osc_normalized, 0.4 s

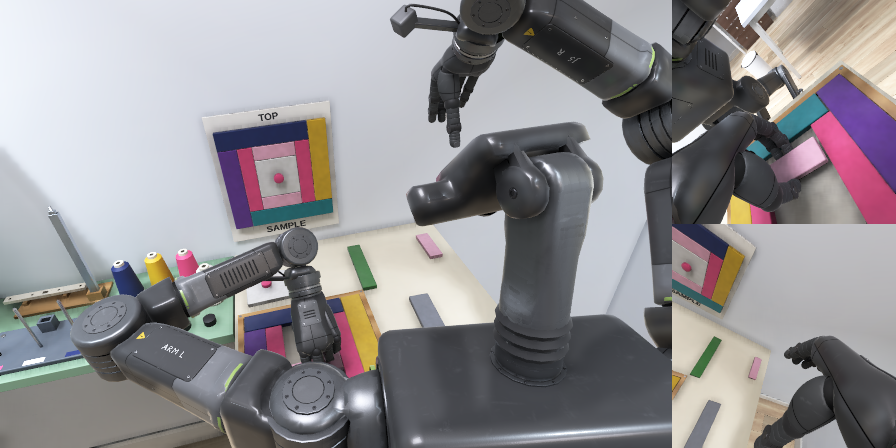R 437 -5 413, 0 0 -100, 100 0 0, 96, tips 15 -12 123, 21 106 124, 4 106 125, -13 107 122, -28 104 102. L 285 244 32, 1 -6 -100, 98 19 0, 30, tips 15 -24 124, 23 -68 125, 6 -69 125, -11 -42 56, -22 -42 51. Base. Camera -177 178 640, 84 1 -55, -3 -100 -7

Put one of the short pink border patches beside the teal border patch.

[0.000, 0.000, 0.000, 0.000, 0.000, 0.000, -1.00, 0.000, 0.000, 0.000, 0.000, 0.000, 0.000, 0.000, 0.000, 0.000, 0.000, 0.000, 0.000, 0.000, 0.000, 0.000, 0.003, -0.003, -0.063, 0.071, 0.001, -0.001, 0.69, 0.000, 0.000, 0.000, 0.000, 0.000, 0.000, 0.000, 0.000, 0.000, 0.000, 0.000, 0.000, 0.000, 0.000, 0.000, 0.000, 0.000, 0.000]
